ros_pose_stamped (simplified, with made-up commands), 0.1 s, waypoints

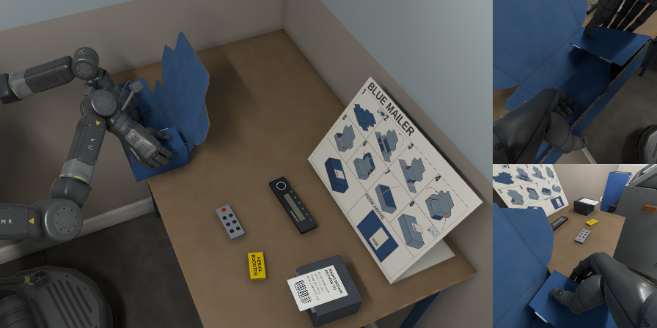R 576 -116 936, 53 7 -85, 0 -100 -9, 28, tips 44 17 121, 21 60 125, 4 59 125, -12 57 121, -28 58 109. L 538 88 883, -27 -4 -96, -84 49 22, 50, tips 15 -12 124, 21 -77 125, 4 -75 123, -12 -73 121, -27 -75 109. Base. Camera 243 -923 1941, 38 50 -78, 80 -60 0
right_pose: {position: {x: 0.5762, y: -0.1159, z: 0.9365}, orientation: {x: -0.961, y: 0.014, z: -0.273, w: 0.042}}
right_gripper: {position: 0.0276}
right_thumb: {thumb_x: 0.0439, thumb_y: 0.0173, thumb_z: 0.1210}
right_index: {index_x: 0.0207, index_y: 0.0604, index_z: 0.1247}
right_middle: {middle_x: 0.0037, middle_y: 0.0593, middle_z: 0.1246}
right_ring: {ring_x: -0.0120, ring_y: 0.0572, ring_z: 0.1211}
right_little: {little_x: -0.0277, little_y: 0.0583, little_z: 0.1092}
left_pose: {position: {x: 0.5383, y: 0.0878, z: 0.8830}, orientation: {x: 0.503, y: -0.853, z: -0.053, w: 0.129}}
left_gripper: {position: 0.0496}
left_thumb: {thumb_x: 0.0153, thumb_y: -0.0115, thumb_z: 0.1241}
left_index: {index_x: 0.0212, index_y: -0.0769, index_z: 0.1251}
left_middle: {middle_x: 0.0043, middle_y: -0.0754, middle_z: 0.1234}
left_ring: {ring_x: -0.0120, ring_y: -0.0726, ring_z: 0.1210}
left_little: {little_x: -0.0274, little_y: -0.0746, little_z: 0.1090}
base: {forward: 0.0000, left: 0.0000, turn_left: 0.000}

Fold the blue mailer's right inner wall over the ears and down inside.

right_pose: {position: {x: 0.5753, y: -0.1190, z: 0.9132}, orientation: {x: -0.969, y: 0.019, z: -0.246, w: 0.007}}
right_gripper: {position: 0.0000}
right_thumb: {thumb_x: 0.0219, thumb_y: 0.0593, thumb_z: 0.1100}
right_index: {index_x: 0.0197, index_y: 0.0384, index_z: 0.1167}
right_middle: {middle_x: 0.0047, middle_y: 0.0473, middle_z: 0.1206}
right_ring: {ring_x: -0.0116, ring_y: 0.0532, ring_z: 0.1195}
right_little: {little_x: -0.0277, little_y: 0.0543, little_z: 0.1092}
left_pose: {position: {x: 0.5327, y: 0.0905, z: 0.8691}, orientation: {x: 0.503, y: -0.850, z: -0.065, w: 0.143}}
left_gripper: {position: 0.0499}
left_thumb: {thumb_x: 0.0153, thumb_y: -0.0129, thumb_z: 0.1240}
left_index: {index_x: 0.0214, index_y: -0.0779, index_z: 0.1253}
left_middle: {middle_x: 0.0042, middle_y: -0.0759, middle_z: 0.1254}
left_ring: {ring_x: -0.0122, ring_y: -0.0723, ring_z: 0.1220}
left_little: {little_x: -0.0271, little_y: -0.0745, little_z: 0.1090}
base: {forward: 0.0006, left: -0.0003, turn_left: 0.000}
